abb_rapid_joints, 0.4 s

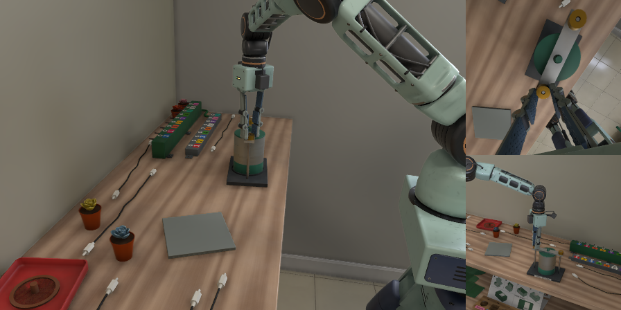R joints -10 48 -63 90 45 71 157, 492 -266 1020, 0 1 -100, -63 -78 -1, 27. Torso joints 394. Base. Camera 267 733 1391, 24 -88 -40, -96 -28 3
MoveAbsJ [-9.7,48.5,-63.0,90.0,45.3,70.6,157.1], vmax, fine, tool0;
g_MoveTo 26.9;
Set_torso [394.4];
Set_base [0.0,0.0,0.0];

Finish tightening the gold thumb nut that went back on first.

g_MoveTo 46.0;
Set_base [0.1,-0.1,0.0];
